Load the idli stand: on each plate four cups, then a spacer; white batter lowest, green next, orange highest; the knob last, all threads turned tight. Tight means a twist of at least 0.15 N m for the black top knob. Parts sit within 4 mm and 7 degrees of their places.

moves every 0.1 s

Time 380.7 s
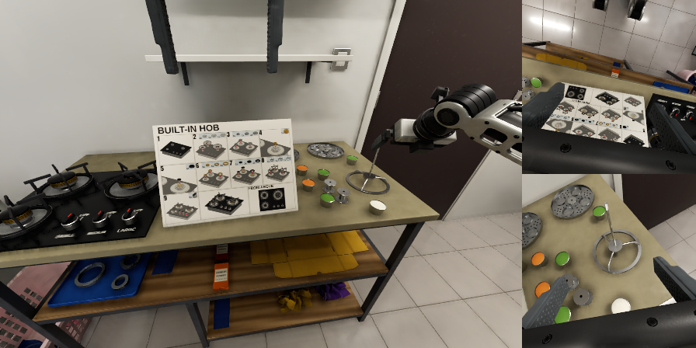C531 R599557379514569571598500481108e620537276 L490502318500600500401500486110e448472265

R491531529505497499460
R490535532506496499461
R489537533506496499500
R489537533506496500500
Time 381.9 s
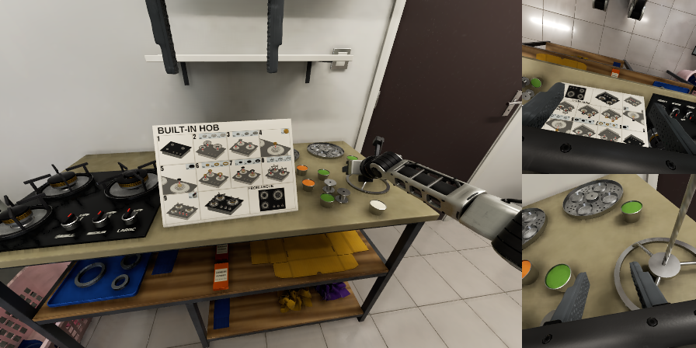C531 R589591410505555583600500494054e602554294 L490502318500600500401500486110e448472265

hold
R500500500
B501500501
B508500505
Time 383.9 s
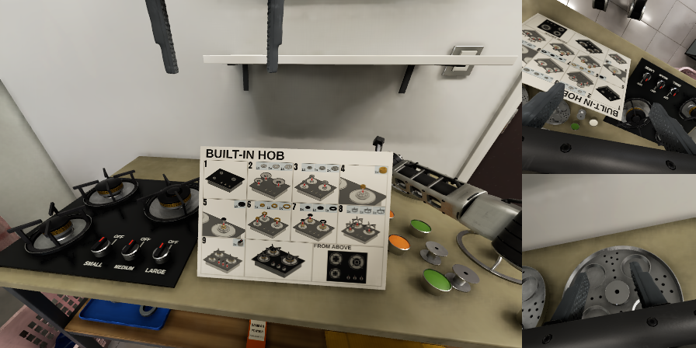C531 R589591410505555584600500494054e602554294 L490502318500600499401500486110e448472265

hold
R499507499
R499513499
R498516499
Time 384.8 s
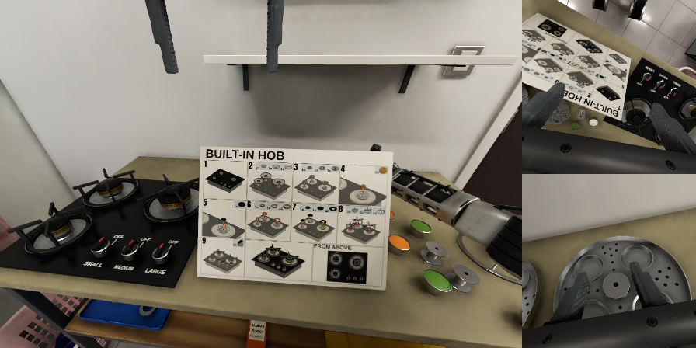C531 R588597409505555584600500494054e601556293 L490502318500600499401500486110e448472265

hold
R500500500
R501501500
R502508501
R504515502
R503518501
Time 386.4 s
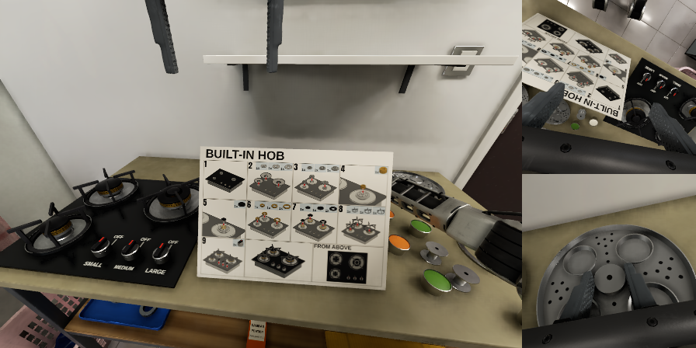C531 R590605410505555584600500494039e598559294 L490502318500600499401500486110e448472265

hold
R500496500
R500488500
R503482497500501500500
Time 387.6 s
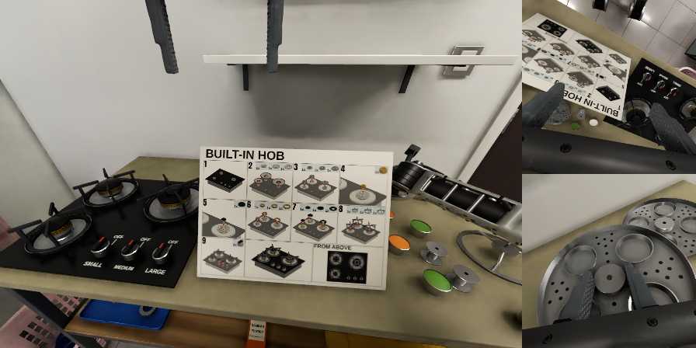C531 R609588387537554575590500456039e615553280 L490502318500600499401500486110e448472265

R530486465500517500500
R528487467500517500500
R525488471500515500500
R520492477499512500500
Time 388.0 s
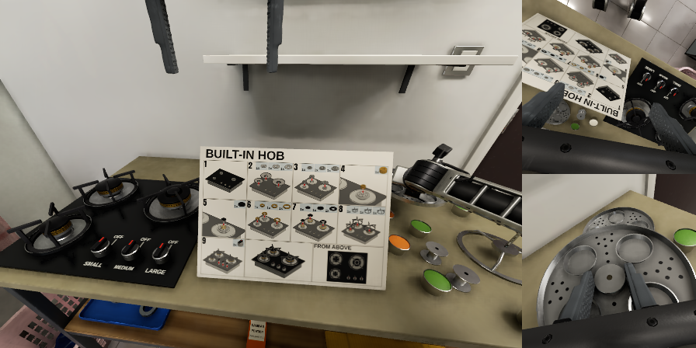C531 R621583374553554565578500437039e621549273 L490502318500600499401500486110e448472265

R514495484499508500500
R508497490500505500500
hold
hold
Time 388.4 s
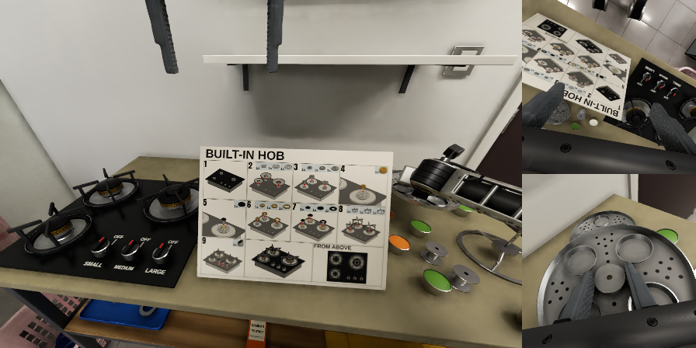C531 R624582370557554562574500432039e622548271 L490502318500600499401500486110e448472265

hold
R499497500 L500498500
R500491500e500492500 L500493500e500493500
R500484500e500483500 L500485500e500484500
R500478500e500478500 L500478499e500479500
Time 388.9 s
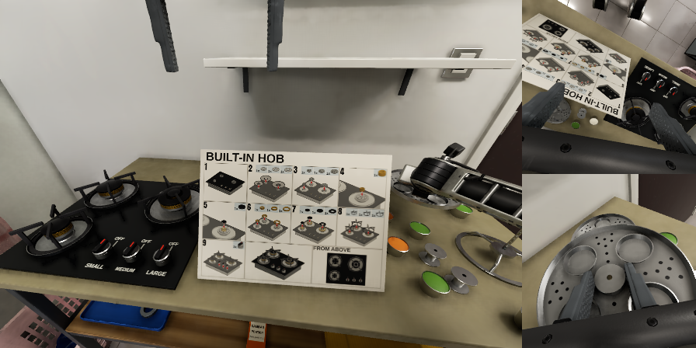C531 R624581370557554562574500432039e622547271 L490502318500600499401500486110e448472265

R500473500e500478500 L500473499e503479501
R500475500e500478500 L500475500e502479501
R500478500e500478500 L500478500e500479500
R500479500e500479500 L500480500e500479500
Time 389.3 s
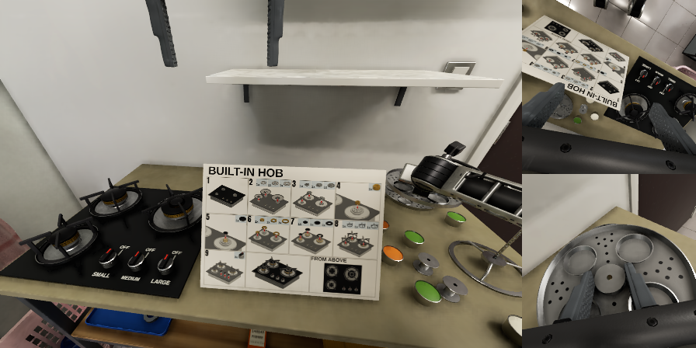C531 R623580370557555562574500432039e622547271 L490500318500600499401500486110e449472265

R500478500e500479500 L499479500e500479500
R500479499e500479500 L500480500e500479500
R499480500e500480500 L500480500e499479500
R499484500e500480500 L500484500e497478500
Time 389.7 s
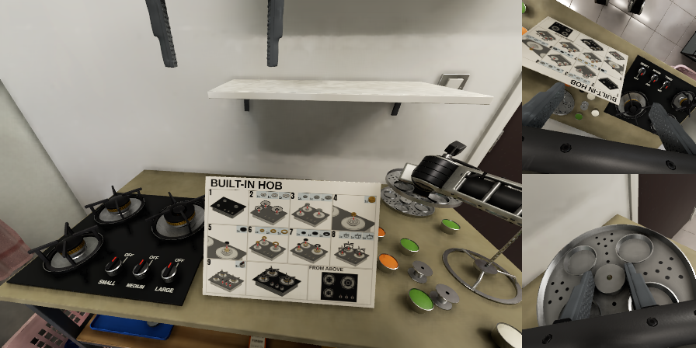C531 R624580370557554562574500432039e622547271 L490501318500600499401500486110e449472265

R500491500e500486500 L500491500e497484499
hold
hold
hold
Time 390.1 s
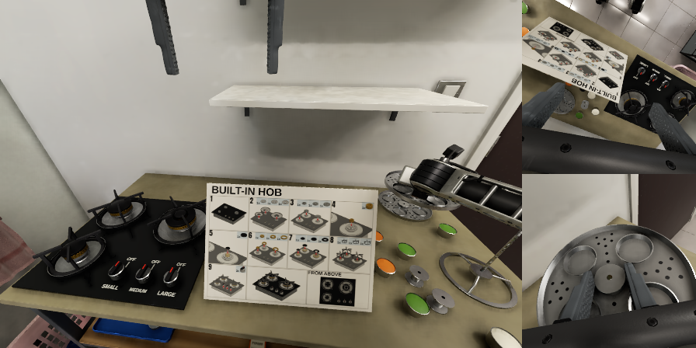C531 R624582370557555562574500432039e622547271 L490502318500600499401500486110e448472265

hold
R500498499
R504497494500503500500
R509495487500506500500
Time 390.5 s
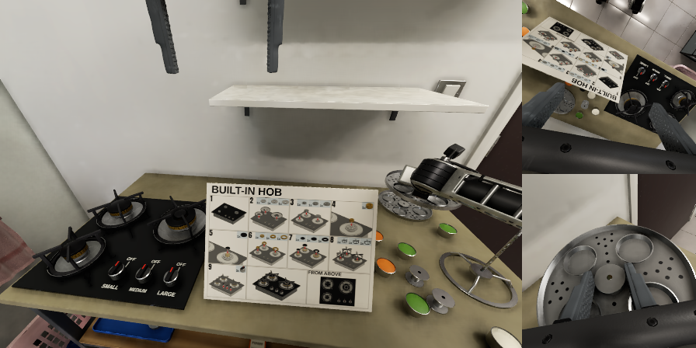C531 R624581369558555561573500431039e622547270 L490502318500600499401500486110e448472265

R515493479500510500500
R521491473500513500500
R525491467500516500500
R527492463500518500500
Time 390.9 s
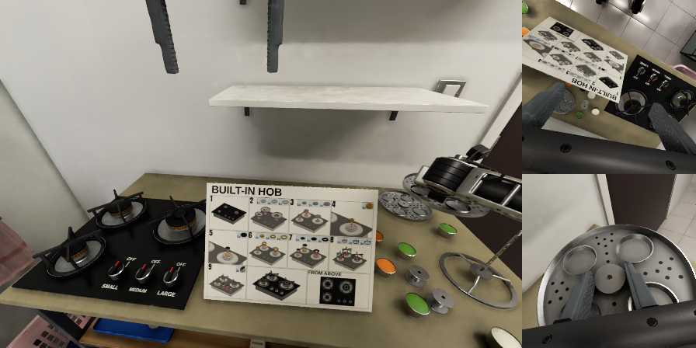C531 R632578358568555549559500419039e625544266 L490502318500600499401500486110e448472265

R527495461500519500500
R527497461500519500500
R527499462500519499500
R526500463500519500500
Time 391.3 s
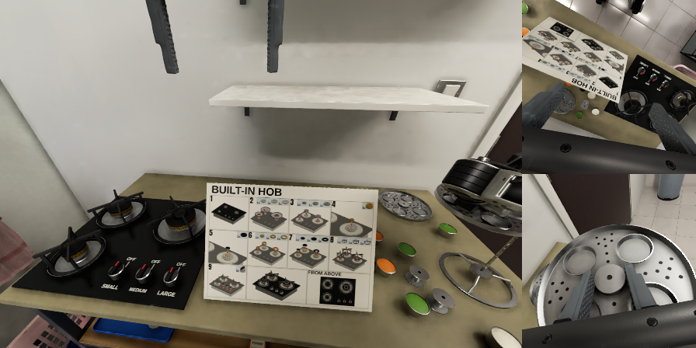C531 R644577342579554529534500406039e628539259 L490502318500600499401500486110e448472265

R522503467500517500500
R519504472500514500500
R514504479499510500500
R509503486499507500500
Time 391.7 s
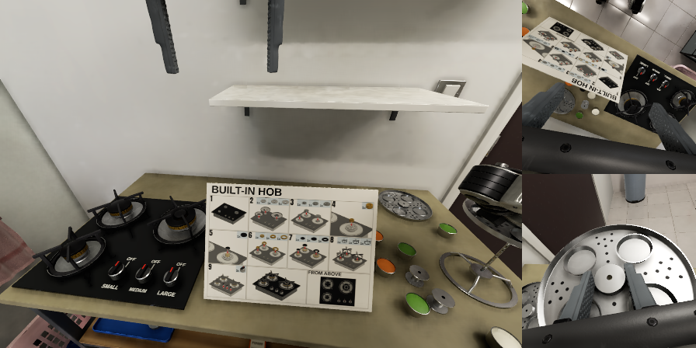C531 R652579330583555512514500401039e629536256 L490502318500600499401500486110e448472265

R504501492
hold
hold
hold
hold
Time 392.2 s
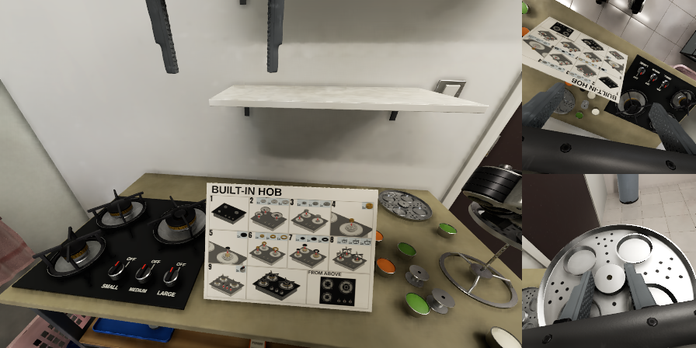C531 R653579328583555509511499401039e629536255 L490502318500600499401500486110e448472265

R504502502
R507504503
R505505503
R502505502
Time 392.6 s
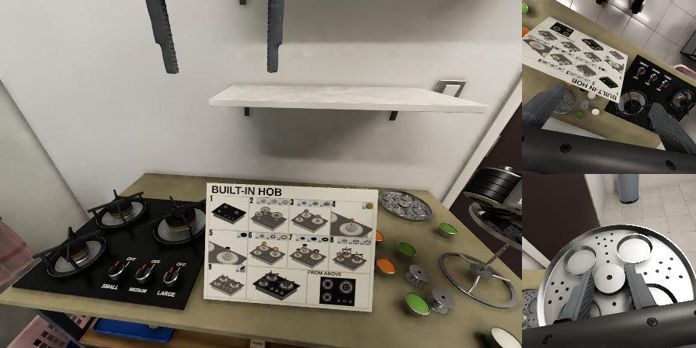C531 R655581329583555509511499401039e629536256 L490502318500600499401500486110e448472265

R500506500
R500506499
hold
hold
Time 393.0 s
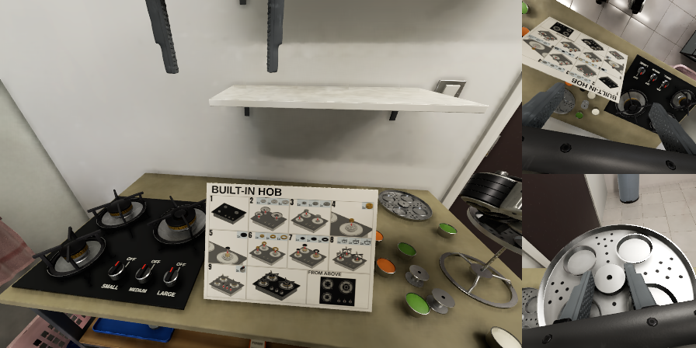C531 R655583329583555509511499401039e629537256 L490502318500600499401500486110e448472265

hold
hold
R499503500
R499507500
R500509500
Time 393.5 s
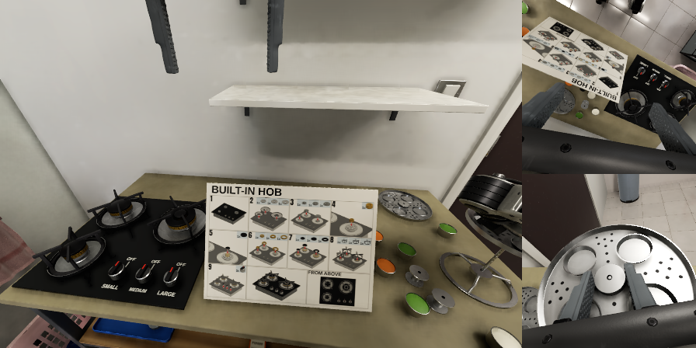C531 R655585329583555509511500401039e629537256 L490502318500600499401500486110e448472265

R500509500
R500506500
hold
hold
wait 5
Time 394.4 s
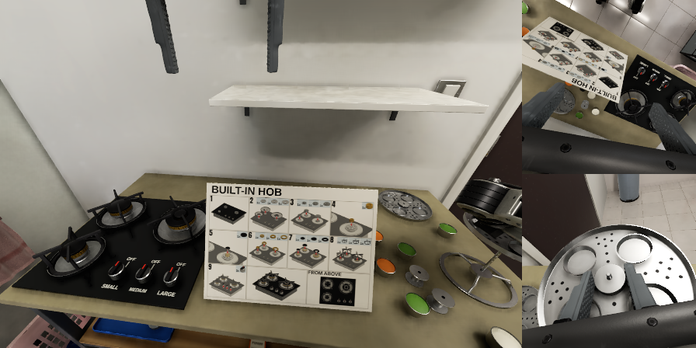C531 R655587329583555509511499401039e628538257 L490502318500600499401500486110e448472265

R500506499
R500514499
R499525500500501500500
R499532500
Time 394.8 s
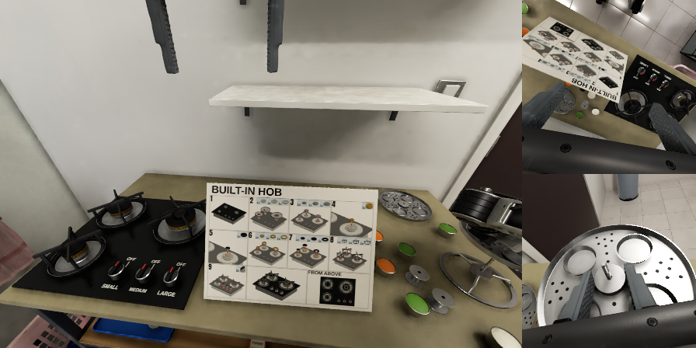C531 R655595329583555508510500401039e628540258 L490502318500600499401500486110e448472265

R499537500
R500538500
R500538500
R500537500
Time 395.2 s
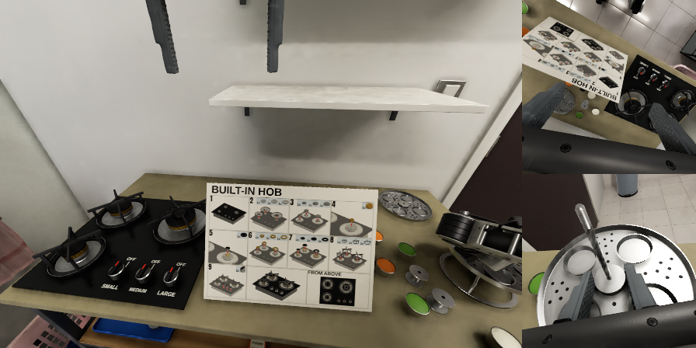C531 R655611329583555508510499401039e626547261 L490502318500600500401500486110e448472265

R499531500
R499523500
R499516499
R500510500
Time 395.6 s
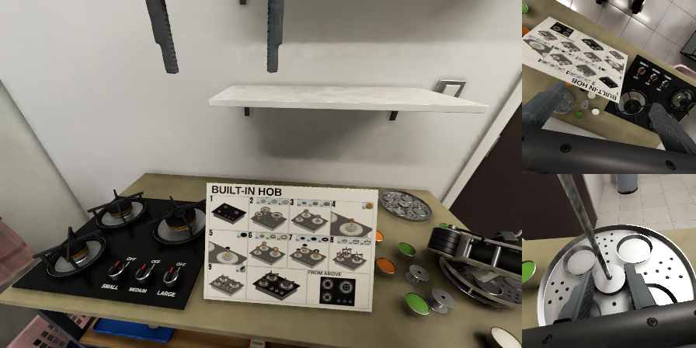C531 R655621329583555508510500401039e624553264 L490502318500600500401500486110e448472265

R500505500
R500501500500501500511
hold
hold
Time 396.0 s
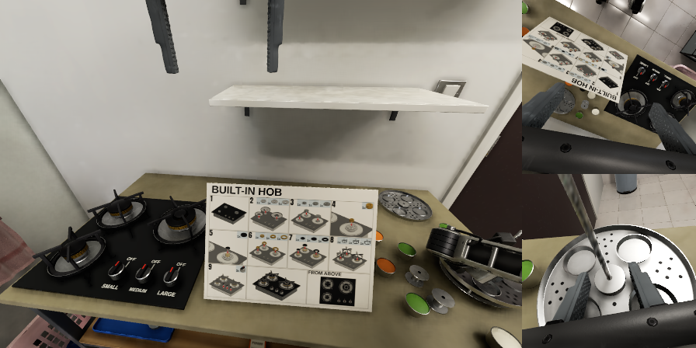C531 R655621329583555508509500400050e623554264 L490502318500600499401500486110e448472265

hold
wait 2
R500493500
R498485500
R492480498500501501500
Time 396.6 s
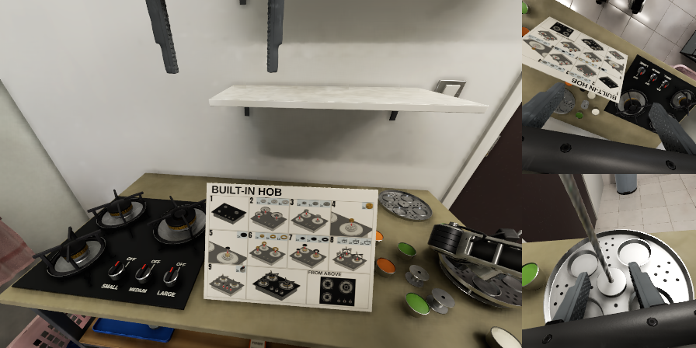C531 R655617329583555508509500400050e624552263 L490502318500600499401500486110e448472265

R484481493500503503500
R477484483500505504500
R473489473500506506514
R474497462499506507500
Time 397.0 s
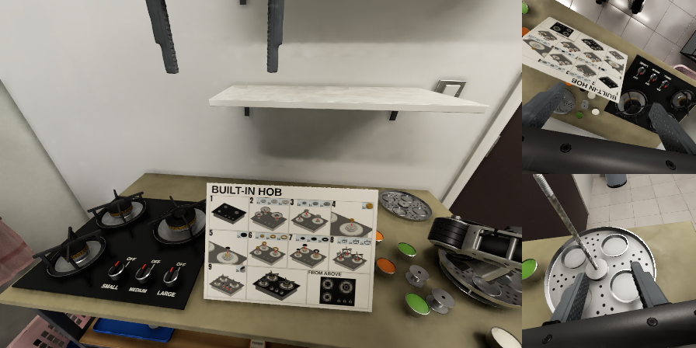C531 R645611320579561502503500400065e626547260 L490502318500600499401500486110e448472265

R477504455499507507500
R480510452500507506500
R483512453500506506500
R486512457500506505500
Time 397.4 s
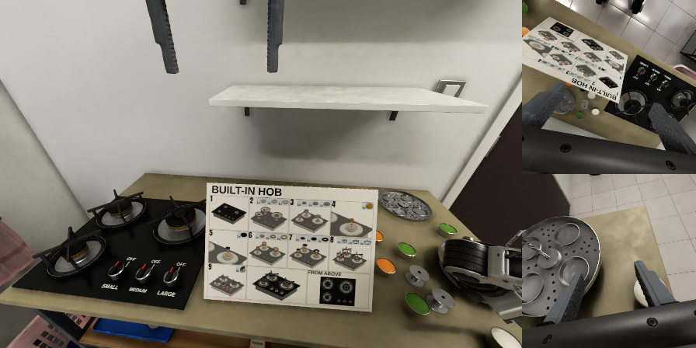C531 R636615301574568496494500400064e629539254 L490502318500600499401500486110e448472265

R488510464500505504500
R491508473500504503500
R494505482500502503500
R497502491
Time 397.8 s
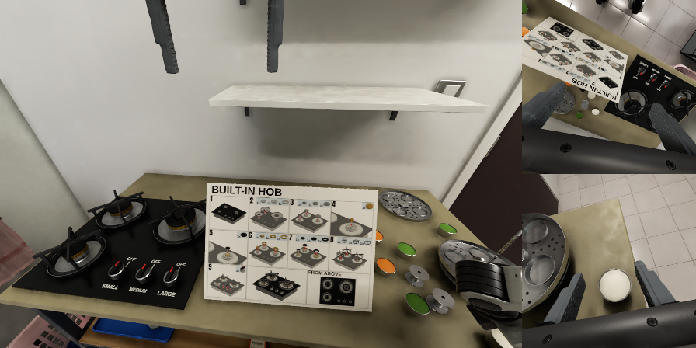C531 R633618290570571493490500401064e630534251 L490502318500600499401500486110e448472265

R499501497
hold
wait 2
R500505501
R500511501
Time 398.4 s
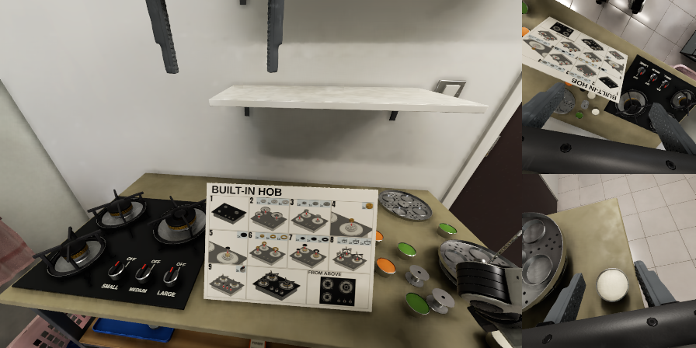C531 R633618290570571493490500401064e630534251 L490502318500600500401500486110e448472265

R500516501
R500518501
R500516501
R500512500
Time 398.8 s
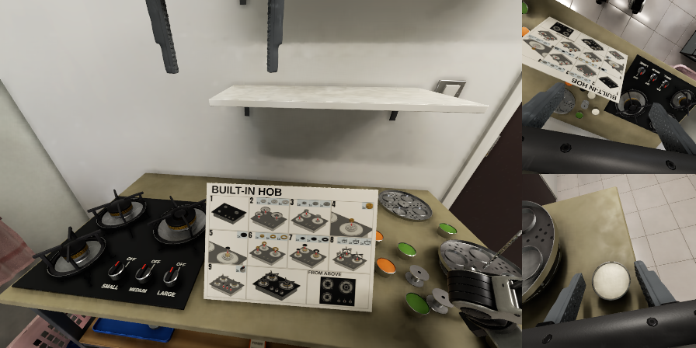C531 R633625291570571492489500401064e629539253 L490502318500600500401500486110e448472265

R499506500
R500502500
hold
hold
R500500500500501500460
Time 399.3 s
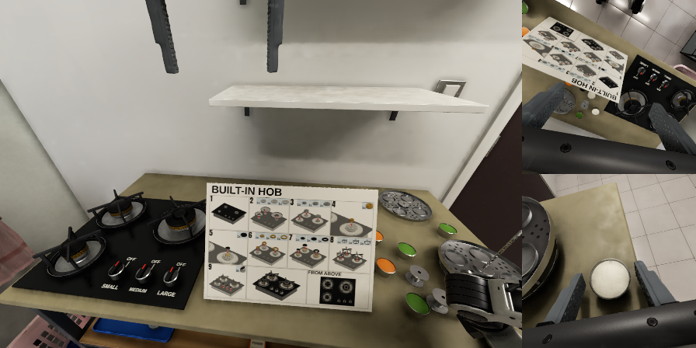C531 R633627291570571493490500401064e629540253 L490502318500600499401500486110e448472265

R500500500500501500460
R500500501500500500460
R500500501500500500490
R500496500500500500490
